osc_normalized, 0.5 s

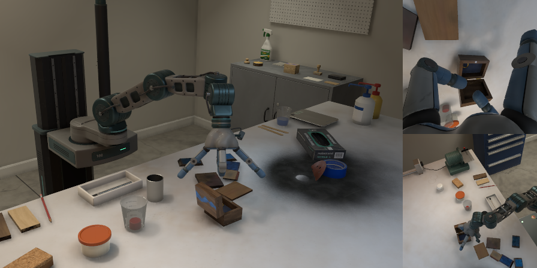R 784 46 1005, 27 -21 -94, 67 -66 34, 23, tips 0 -21 127, 124 0 138, 0 21 128, -124 0 138. Camera 1537 -798 1592, -66 66 -36, 69 72 4

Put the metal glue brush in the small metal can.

[-0.014, 0.008, 0.027, 0.000, 0.000, 0.000, 0.72, 0.000, 0.000, 0.000, 0.000, 0.000, 0.000, 0.000, 0.000, 0.000, 0.000, 0.000, 0.000]
